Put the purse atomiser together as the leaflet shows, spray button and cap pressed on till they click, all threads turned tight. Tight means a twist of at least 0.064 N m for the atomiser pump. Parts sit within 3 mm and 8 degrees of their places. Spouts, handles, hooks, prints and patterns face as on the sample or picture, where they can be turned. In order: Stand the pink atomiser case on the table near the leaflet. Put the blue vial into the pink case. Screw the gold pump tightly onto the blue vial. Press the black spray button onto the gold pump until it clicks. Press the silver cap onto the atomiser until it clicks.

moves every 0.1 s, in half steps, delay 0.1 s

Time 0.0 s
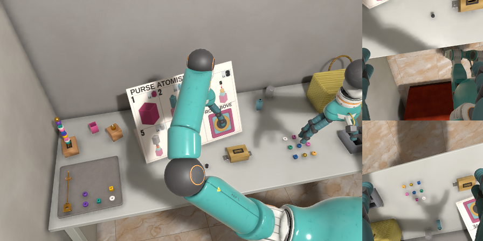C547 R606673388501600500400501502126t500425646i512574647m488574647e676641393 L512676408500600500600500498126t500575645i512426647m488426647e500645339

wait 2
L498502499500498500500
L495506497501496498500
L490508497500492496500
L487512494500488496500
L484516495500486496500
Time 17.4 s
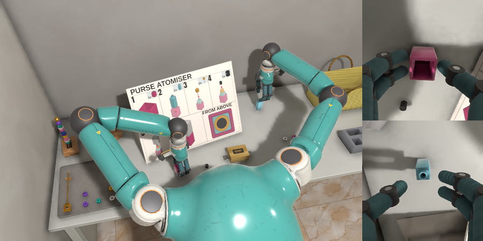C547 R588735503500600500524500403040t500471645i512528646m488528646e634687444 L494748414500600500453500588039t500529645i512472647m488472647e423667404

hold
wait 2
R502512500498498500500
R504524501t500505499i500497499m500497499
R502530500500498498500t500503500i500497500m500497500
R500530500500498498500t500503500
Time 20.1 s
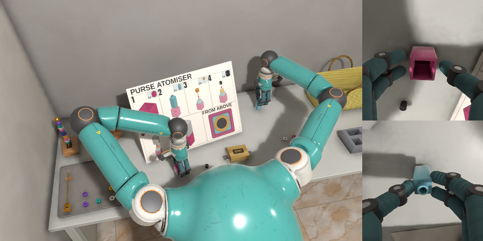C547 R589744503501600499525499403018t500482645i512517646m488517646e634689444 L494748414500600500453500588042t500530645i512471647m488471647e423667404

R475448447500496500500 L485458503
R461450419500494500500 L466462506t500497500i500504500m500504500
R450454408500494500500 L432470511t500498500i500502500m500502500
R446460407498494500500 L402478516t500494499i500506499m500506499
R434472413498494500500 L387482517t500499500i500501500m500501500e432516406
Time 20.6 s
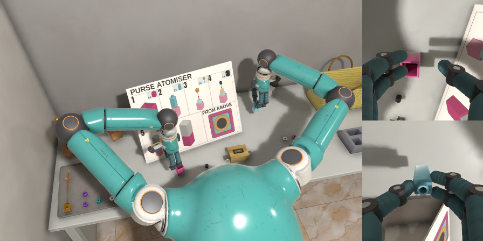C547 R579731485501600500529500404018t500482645i512517646m488517646e638684440 L483738416500600500453500588038t500528645i512473647m488473647e415665395

R423484418498496500500e478486515 L385484518t500495499i500505499m500505499e440516404
R413492424498494501500 L385484518t500501501i500499500m500499500e453518411
R408498427498494501500 L385484518t500496499i500503499m500503499
R407500431498494501500 L385482518t500501501i500499501m500499501
R409500432500494500500 L385482518
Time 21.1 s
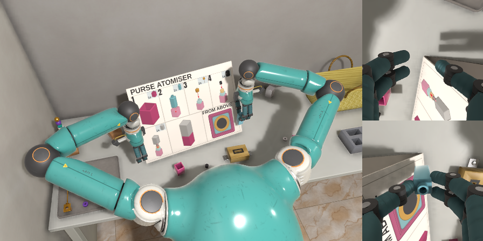C547 R556727463501600500534500406018t500482645i512517646m488517646e630681446 L451733421501600500453500588031t500524645i512476646m488476646e400670369

R409500432500494500500 L385484518
R409502432498494501500e416492536 L388484521
R409500432498494501500 L401484538
R409500432 L419486563
R407502431500496502500 L456494590500500502500e518488572
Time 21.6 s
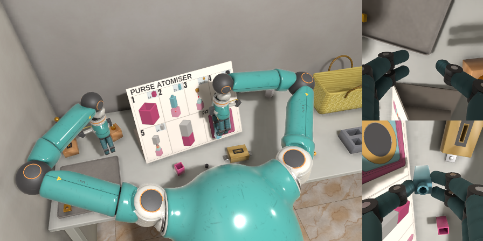C547 R531727444501600500540500408018t500482645i512517646m488517646e607680456 L422728430501600500453500588034t500526646i512475647m488475647e396674358

R407500431500494502500 L491498609e528490599
R411498432500494500500 L512498618e538494610
R409498432500494500500 L517504613e543500605
R407502431498494501500e391486483 L512516589e539504581
R413506434498494501500 L509526560
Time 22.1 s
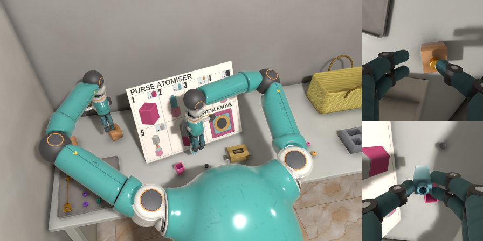C547 R506727425501600500544500410018t500482645i512517646m488517646e575677458 L420728458501600499453501588034t500526646i512475647m488475647e404673383

R434518450500494502500 L507518530
R458528468 L504506509
R481520485
hold
hold
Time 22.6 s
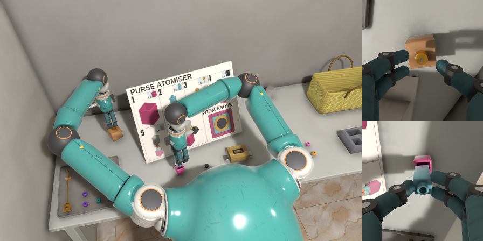C547 R493732415501600500547499412018t500482645i512517646m488517646e557678454 L421732464500600500453500588034t500526646i512475647m488475647e408674390

hold
R502506500
R504514499
R502522499
R500528500
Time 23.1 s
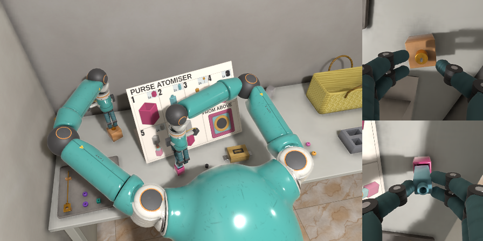C547 R493734415500600499547499412018t500482645i512517646m488517646e557679454 L421732464500600500453500588034t500526646i512475647m488475647e408674390

R500536502498500500500
R500540500498502500500
R500532500e500510502
R500520500t500512496i500491497m500491497e500506502
R500510500500500500500t500504499i500497499m500497499e500504500
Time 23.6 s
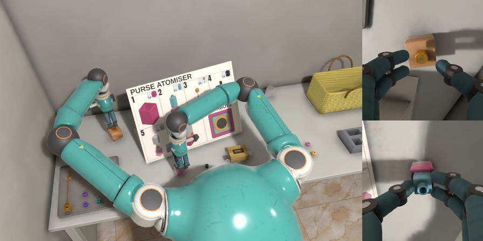C547 R493743415501600499546499411018t500482645i512517646m488517646e557684455 L421731464500600500453500588034t500526646i512475647m488475647e408674390

Rt500499500i500501500m500501500
Rt500498500i500502500m500502500
Rt500497500i500503500m500503500
Rt500496500i500504500m500504500
Rt500496500i500504500m500504500
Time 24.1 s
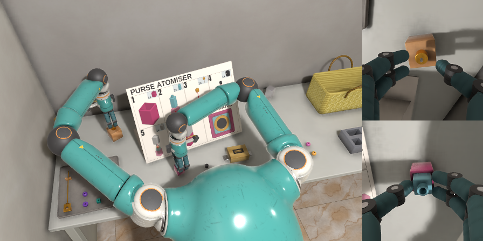C547 R493744415501600499546498411024t500479645i512520646m488520647e557684455 L421732464500600500453500588034t500526646i512475647m488475647e408674390

hold
Rt500498500
hold
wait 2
L503516505t500499499i500502499m500502499
L506532508t500495499i500504499m500504499
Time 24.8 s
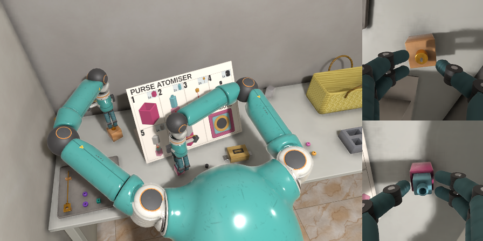C547 R493744415501600499546498411031t500475645i512523647m488524647e557684455 L421732464500600500453500588034t500526646i512475647m488475647e408674390

L505540505t500497500i500504500m500504500
L501538502i500502500m500502500
L500522500t500495499i500504499m500504499
Lt500499500i500501500m500501500
Lt500496499i500504499m500504499
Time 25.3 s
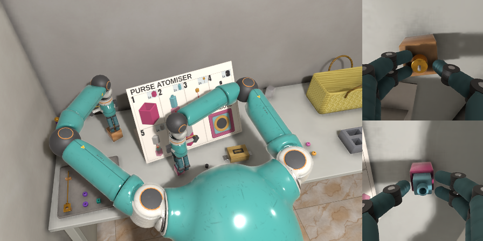C547 R493744415501600499546498411031t500475645i512523647m488524647e557684455 L422740465500600500453500588024t500521645i512480646m488480646e408677392

Lt500499500i500501500m500501500
Lt500496499i500503499m500503499
Lt500497501i500503501m500503501
Li500503501m500503501
Lt500497501i500503501m500503501
Lt500496500i500505500m500505500
Lt500499500i500505500m500505500
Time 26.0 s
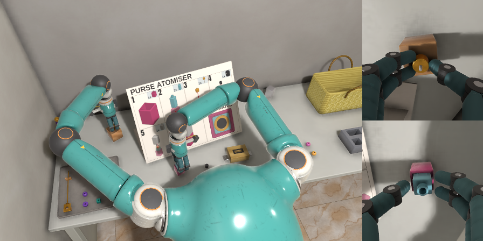C547 R493744415501600499546498411031t500475645i512523647m488524647e557684455 L422740465500600500453500588015t500516646i512484647m488484647e408677392

Lt500498499i500502499m500502499
Lt500494497i500504498m500504498
Lt500489496i500506497m500506497
Lm500507497
Li500507497
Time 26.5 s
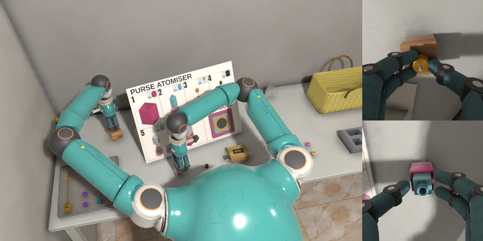C547 R493744415501600499546498411031t500475645i512523647m488524647e557684455 L422740465500600500453500588012t500514645i512486646m488486647e408677392

hold
hold
R500480500 L500480500
R502460500500498500500 L500458500
R516454504500494500500 L500444500
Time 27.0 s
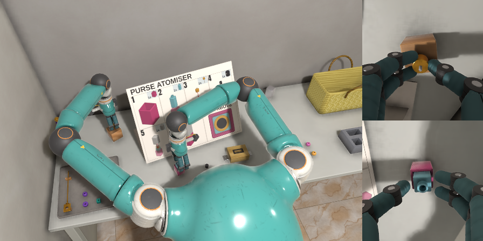C547 R493741415501600499547498411031t500475645i512523647m488524647e557683455 L422737465500600500453500588011t500514645i512486646m488486646e408677391

R535458508500486500500 L501442496500498500500
R569468514500470500500 L504444482500494500500
R598476519502454500500 L505450462500488500500
R614478522502448500500e613496518 L508462430500480500500
R618480523500448498500 L514474403500472500500
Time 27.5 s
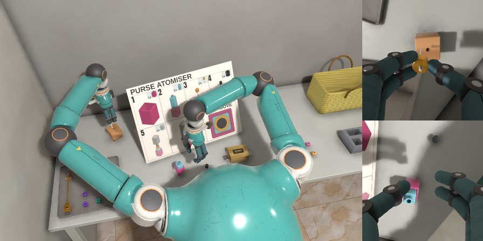C547 R511731418500600499569499427031t500475645i512523647m488524647e571680458 L422722459500600501447499585011t500514645i512486646m488486646e407671387

R618480521500448498500 L531484394500468500500
R612482522500448500500 L551488405498466500500e481490434
R594486520500456500500 L578492430498466500500e496484466
R571490514500470498500 L600498451498468500500
R537494507500484498500 L608500459498468500500
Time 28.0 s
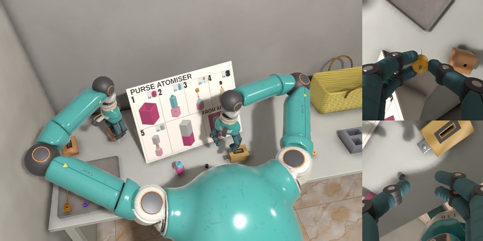C547 R540726424499600500593500464031t500475645i512523647m488524647e604682458 L437719435499600501424499565011t500514645i512486646m488486646e401668369

L609500464499466498500
R500500500 L609500466500466498500
L609500466500468498500e534468541
L611500466499468498500e541462544
L611500464499466498500e548462550
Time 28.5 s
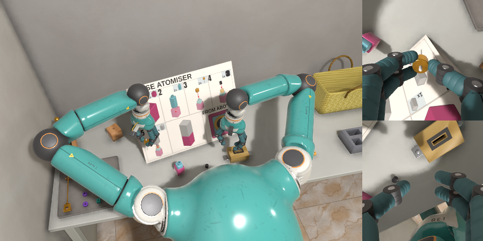C547 R543726425500600500595500468031t500475645i512523647m488524647e609682456 L466719424499600501408499539011t500514645i512486646m488486646e406662377

L609502466500466498500e556460552
L604506467500468498500e562458549
L578518473500474498500e552474541
L549528483499482498500
L522520493
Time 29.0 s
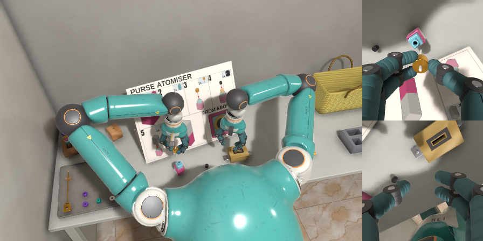C547 R543726425500600500595500468031t500475645i512523647m488524647e609682456 L492722416499600501401499512011t500514645i512486646m488486646e422652390

hold
L500500500
hold
L500502500
L499506498
L499512496
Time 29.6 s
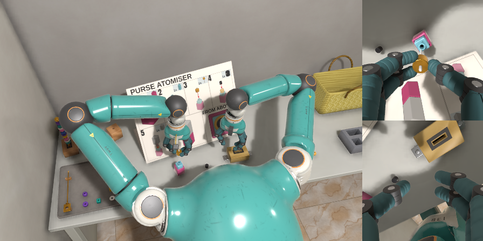C547 R543726425500600500595500468031t500475645i512523647m488524647e609682456 L494724415500600500401500510011t500514645i512486646m488486646e423652393

L499520498
L498528500
L498536500
L500540500
L500536500
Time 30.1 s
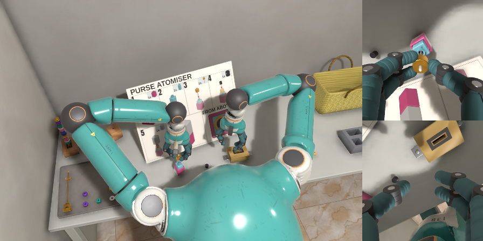C547 R543726425500600500595500468031t500475645i512523647m488524647e609682456 L493731414500600500401500510011t500514645i512486646m488486646e423654395

L500530500
L500522500i500506498
L500516500
L500508498
L500504498
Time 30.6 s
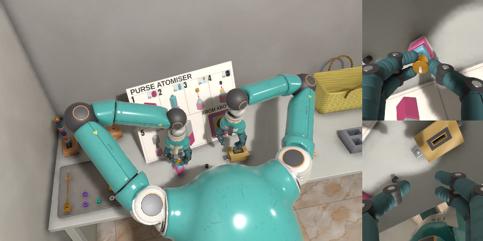C547 R543726425500600500595500468031t500475645i512523647m488524647e609682456 L493737415500600500401500510011t500514645i512486646m488486646e424657398

hold
hold
hold
L500504500500520500500t500486494i500509497m500511496
L500506500500556500500t500482491i500512495m500514494
L500506502500580500500t500482491i500513495m500515494
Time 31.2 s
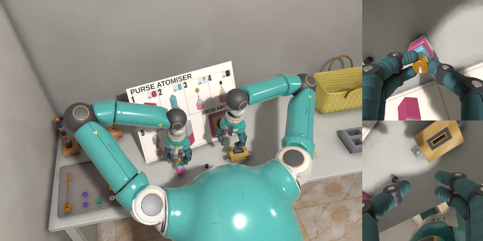C547 R543726425500600500595500468031t500475645i512523647m488524647e609682456 L493737414500600500401500516011t500514645i512486646m488486646e423658398

L500506502500590500500
L500504502500590500500
L500504502500590500500
L502506500500590500500
L502506500501590502500
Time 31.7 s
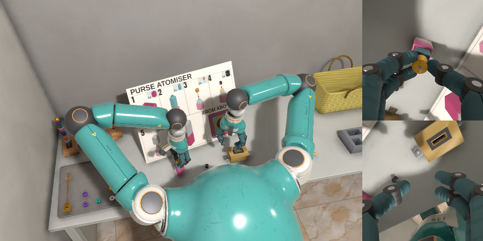C547 R543726425500600500595500468031t500475645i512523647m488524647e609682456 L493738415501600500443501582010t500513644i512486646m488486646e421664400

L502506500501592502500
L500506500500592500500
L500506500498590500500
L502508500500590502500
L502508500501590502500
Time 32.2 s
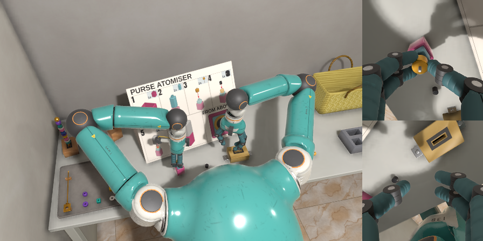C547 R543726425500600500595500468031t500475645i512523647m488524647e609682456 L494738415501600500525500597010t500513644i512486646m488486646e420669403

L500506498500590500500
L500506498500592500500
L500508498500590500500
L500508498500590500500
L500506498500592500500
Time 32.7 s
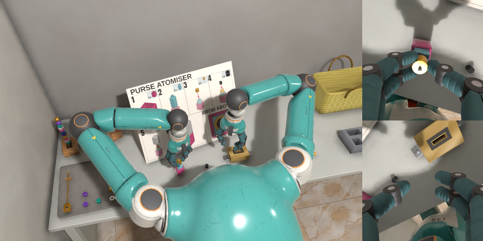C547 R543726425500600500595500468031t500475645i512523647m488524647e609682456 L495738415501600500589499546010t500513644i512486646m488486646e420675405

L499506498500592502500
L498508500500590502500
L498508500500590500500
L498506500500590500500
L499508498500590500500
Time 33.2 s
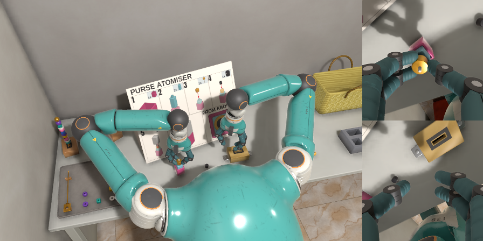C547 R543726425500600500595500468031t500475645i512523647m488524647e609682456 L495738414500600500593500463010t500513644i512486646m488486646e420680407

R500500502 L498508500500592500500
L498506500500592500500
L498508500500590500500
L498508500500590500500
L498506500498590500500
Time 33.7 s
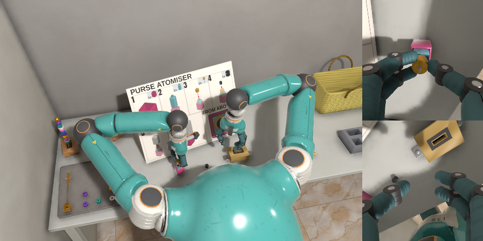C547 R542726425500600500595500468031t500475645i512523647m488524647e609682456 L494738414500600501534501406010t500513644i512486646m488486646e420686408

L498506500498590500500
L498508500500590500500
L498508500500592502500
L498506500500590502500
L498506500498590500500
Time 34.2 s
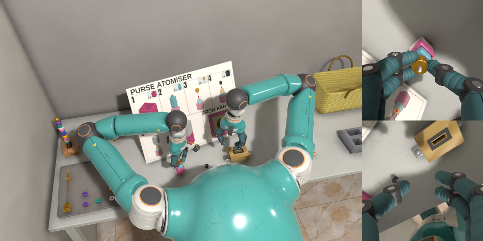C547 R542726425500600500595500468031t500475645i512523647m488524647e609682456 L494738414500600501452501413010t500513644i512486646m488486646e420692409

L498508500498590500500
L500508502500584502500
L500506500500554502500
hold
L500508500498504500500
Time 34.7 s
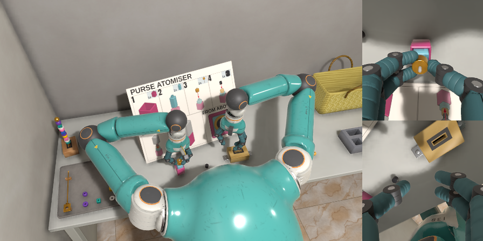C547 R542726425500600500595500468031t500475645i512523647m488524647e609682456 L493738414500600501406501467010t500513644i512486646m488486646e420696410

hold
hold
L500498500
L500498498t500487494i500510496m500511496
Lt500496499i500504499m500504499
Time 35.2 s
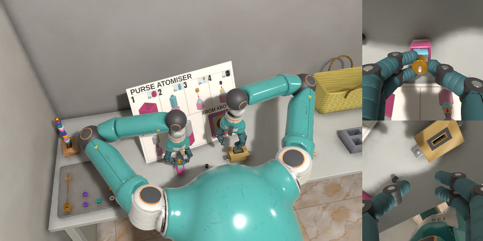C547 R542726425500600500595500468031t500475645i512523647m488524647e609682456 L493738414501600500405501469010t500513644i512486646m488486646e420697410

Lt500501500i500499500m500499500
L500500500t500502500i500498500m500498500
Lt500503500i500497500m500497500
Lt500504500i500496500m500496500
Lt500507500i500493500m500493500
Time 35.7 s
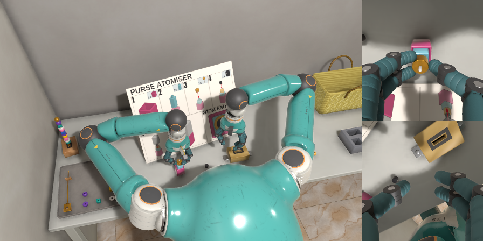C547 R542726425500600500595500468031t500475645i512523647m488524647e609682456 L493738414500600500405500469015t500516645i512484646m488483646e420696410

Lm500495500
hold
hold
hold
L500496502
L500492502498492500500
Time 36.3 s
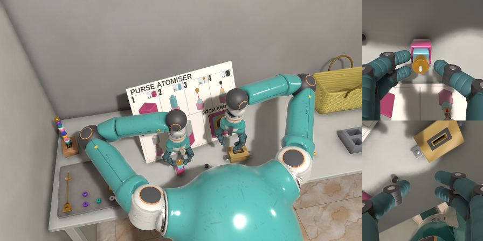C547 R542726425500600500595500468031t500475645i512523647m488524647e609682456 L493738414500600500405500469029t500523645i512477646m488478646e420696410

L500494500498456500500
L500498498500416502500
L502500499500398502500e500478498
L502500499500396500500
L502500499500394500500
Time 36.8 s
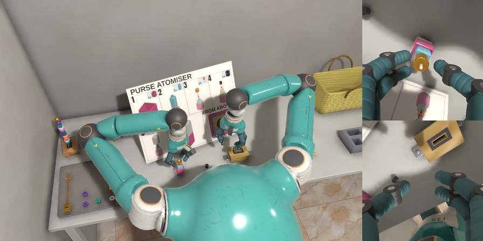C547 R542726425500600500595500468031t500475645i512523647m488524647e609682456 L494737414500600499434499425029t500523645i512477646m488478646e420693410

L502500500500394502500e497474495
L502500500500394502500
L502498500502394500500
L504500501502394500500
L502500500500396500500e501476494
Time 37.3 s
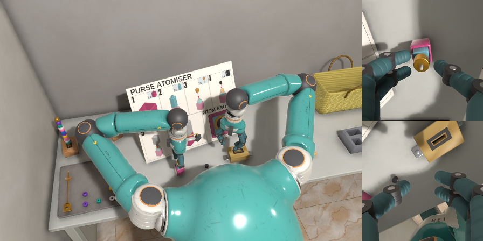C547 R543726425500600500595500468031t500475645i512523647m488524647e609682456 L494737414500600499528499404029t500523645i512477646m488478646e420687409

L502500500500394500500
L501500502500394500500
L501500502500394500500
L501500504500394500500e501478494
L499500504500394500500
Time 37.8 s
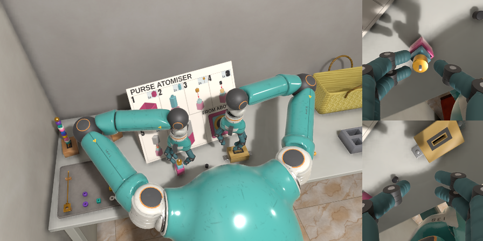C547 R542726425500600500595500468031t500475645i512523647m488524647e609682456 L495737414500600499596499471029t500523645i512477646m488478646e420683408

L500500502500394500500
L500500502500396502500e501482496
L500500502500394502500
L497498503500394500500e500476490
L498500501500394500500
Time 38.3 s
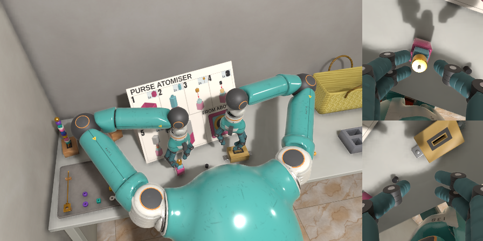C547 R542726425500600500595500468031t500475645i512523647m488524647e609682456 L495737415500600499576500565029t500523645i512477646m488478646e421677406

L498500501500394500500
L498500501500396500500t500497500i500504500m500503500
L496500499500394502500t500498500i500502500m500502500e498476489
L498500500500402502500t500492498i500506498m500506498
L500498500500440500500t500499500i500501500m500501500
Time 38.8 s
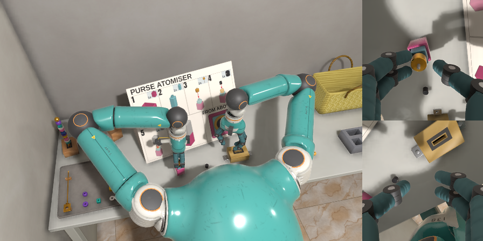C547 R542726425500600500595500468031t500475645i512523647m488524647e609682456 L494737415500600499486501599025t500521645i512479646m488479646e420672404

L500500500500480500500t500493498i500506499m500506499
L498502500500496500500t500502501i500500501m500499501
L500500500t500497500i500502500m500502500
Lt500501502i500501501m500501501
Lt500498502i500504501m500503501
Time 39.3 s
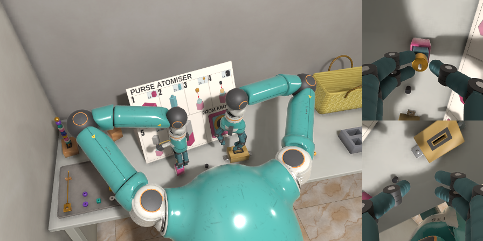C547 R542726425500600500595500468031t500475645i512523647m488524647e609682456 L494737415500600499459501591018t500517644i512482646m488483646e420670403

Lt500497501m500504501
Lt500495500i500505500m500505500
Lt500499500i500501500m500503500
Lt500492496i500507497m500506497
Lt500485493i500512495m500511495
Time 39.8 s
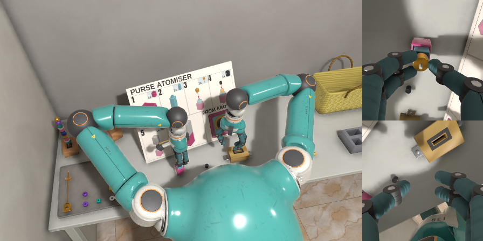C547 R542726425500600500595500468031t500475645i512523647m488524647e609682456 L494737415500600499460501591013t500516646i512485647m488486647e420670403

Lt500480490i500516493m500515493
Li500515494
hold
Lt500482492
L500502500
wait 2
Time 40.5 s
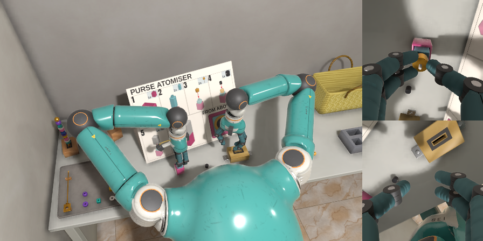C547 R542726425500600500595500468031t500475645i512523647m488524647e609682456 L494737415500600499460501591009t500513645i512487646m488487646e420670403

L500502500500506500500
L500504500500538500500
L502506500500572500500
L502506500500588500500
L502506499500590500500
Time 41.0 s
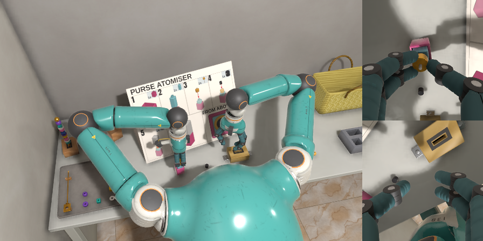C547 R542726425500600500595500468031t500475645i512523647m488524647e609682456 L494737415500600499495501600009t500513645i512487646m488487646e420672404

L502506499500590500500
L502508499500592500500
L502508499500590500500
L500506498498590500500
L500508498498590500500
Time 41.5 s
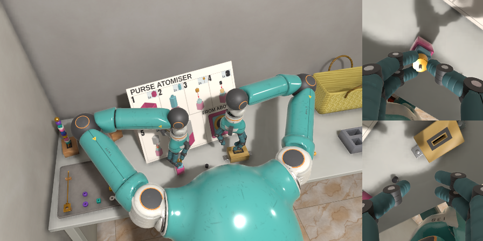C547 R542726425500600500595500468031t500475645i512523647m488524647e609682456 L495737415500600500571500570009t500513645i512487646m488487646e420678406

L501508496500590500500
L501506496500592498500
L500508498500590498500
L500508498500590500500
L499508498500590500500
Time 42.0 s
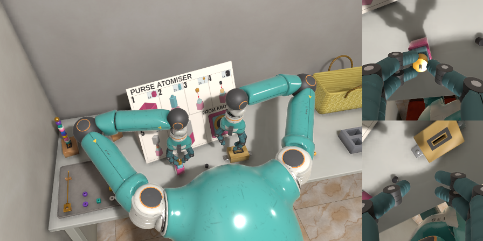C547 R542726425500600500595500468031t500475645i512523647m488524647e609682456 L495738415501600500600499494009t500513645i512487646m488487646e420683408

L499508498498592500500
L499508498498592500500
L499508498500590500500
L499508498500590500500
L499508498498590500500
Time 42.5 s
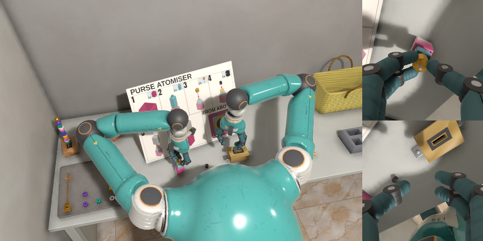C547 R542726425500600500595500468031t500475645i512523647m488524647e609682456 L495738414500600500561500421009t500513645i512487646m488487646e420689410

L499508498498592500500
L497508497500592500500
L496508499500592500500
L496508499498590500500
L498508500498590500500
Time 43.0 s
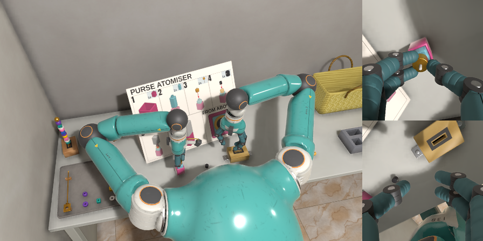C547 R543726425500600500595500468031t500475645i512523647m488524647e609682456 L494738414500600500480500402009t500513645i512487646m488487646e421695411

L498508500500590500500
L498508500500590500500
L498508500498590500500
L498508501498592501500
L498508501500580502500
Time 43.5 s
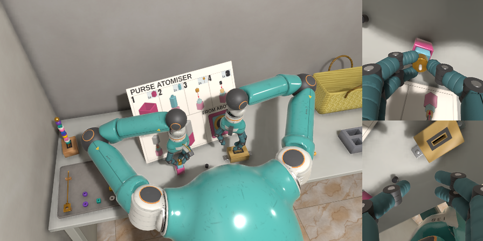C547 R543726425500600500595500468031t500475645i512523647m488524647e609682456 L494738414501600500414500449009t500513645i512487646m488487646e421700411

L498508500500546500500
hold
hold
L500500500e498492500
L498498500t500484493i500513495m500512496e497484497
